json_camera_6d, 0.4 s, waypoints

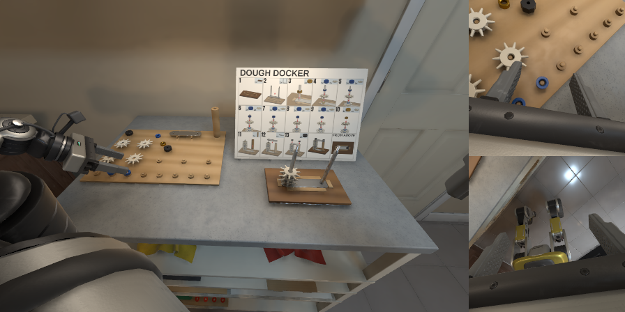R 259 47 135, 0 77 64, 82 37 -44, 110. L -336 19 519, 58 29 76, 57 53 -63, 68. Base. Head 35 40. Camera 411, 0 -77 -64
{"right": {"position": [0.259, 0.047, 0.135], "rotation": [0.575, -0.525, 0.628, 0.818, 0.369, -0.440], "gripper": 0.110}, "left": {"position": [-0.336, 0.019, 0.519], "rotation": [0.586, -0.796, -0.148, 0.565, 0.534, -0.629], "gripper": 0.068}, "base": [0.000, 0.000, 0.000], "head": [0.612, 0.697]}

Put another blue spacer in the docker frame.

{"right": {"position": [0.260, 0.047, 0.135], "rotation": [0.575, -0.525, 0.628, 0.818, 0.369, -0.441], "gripper": 0.110}, "left": {"position": [-0.336, 0.026, 0.526], "rotation": [0.588, -0.796, -0.146, 0.566, 0.534, -0.628], "gripper": 0.031}, "base": [0.000, 0.000, 0.000], "head": [0.612, 0.697]}
